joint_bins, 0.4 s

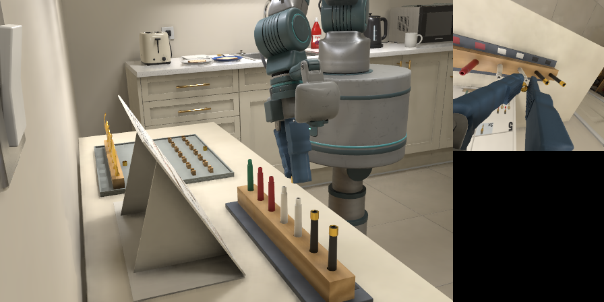R joints -49 51 85 23 31 31, 450 551 162, 1 31 -95, 1 95 31, 11. Torso joints 275. Base. Camera 785 1216 444, -28 -91 -30, -95 30 -4

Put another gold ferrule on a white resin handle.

125 138 119 129 125 129 1 128 128 128 128
